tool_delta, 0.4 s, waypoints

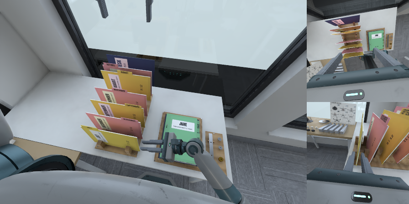R -49 685 204, -89 43 16, 20 5 98, 23. L -81 162 438, 0 100 0, 98 0 -20, 128. Base. Head 12 54. Camera 819, 0 82 58, 100 0 0

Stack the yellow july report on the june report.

R503504556500500499500 L500500500500500500500 B500500500
